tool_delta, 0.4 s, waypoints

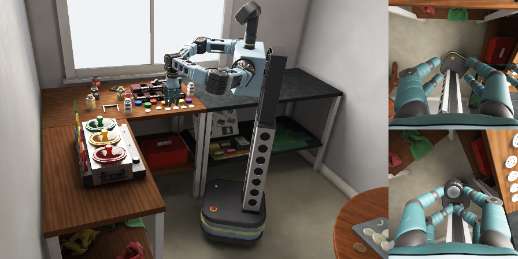R -87 854 1825, 0 100 0, 14 0 99, 27, tips 19 -21 130, 19 22 131, -19 5 126, -19 -5 126. L -73 734 1577, -1 100 0, -38 -1 92, 45, tips 18 31 131, 19 -31 131, -19 -30 131, -19 30 131. Base. Camera 1013, 3 49 87, 100 -6 0

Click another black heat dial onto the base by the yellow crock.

R503500502500500500485t500522492i500463481m500484490r500517490 L503501502500500500501t500501500i500500500m500500500r500500500 B556519570
